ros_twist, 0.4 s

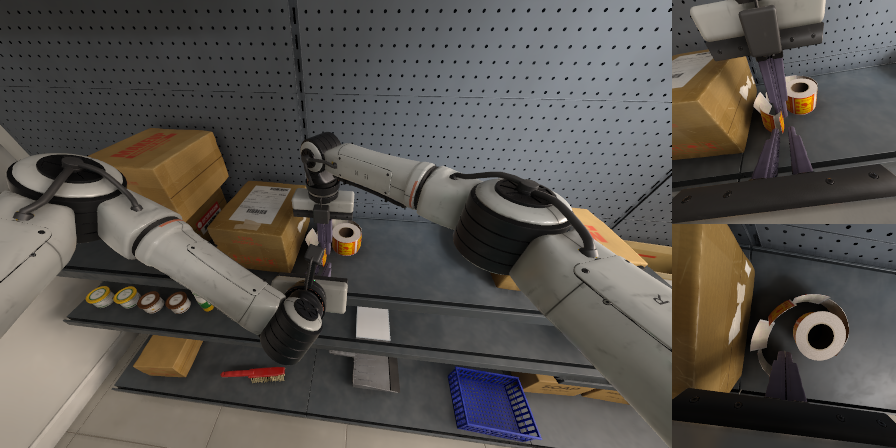R 548 65 939, 0 0 -100, -3 -100 0, 0. L 487 67 935, 82 -2 -57, -3 -100 -1, 16. Base. Head 5 41. Camera 154 7 1370, 75 6 -66, 8 -100 0

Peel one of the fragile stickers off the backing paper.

right_twist: {linear: {x: 0.000, y: 0.000, z: 0.000}, angular: {x: 0.00, y: 0.00, z: 0.00}}
right_gripper: {position: 0.000}
left_twist: {linear: {x: 0.037, y: 0.000, z: 0.002}, angular: {x: 0.00, y: 0.00, z: 0.00}}
left_gripper: {position: 0.016}
cmd_vel: {linear: {x: 0.000, y: 0.000}, angular: {z: 0.000}}
head: {pan: 0.00, tilt: 0.00}
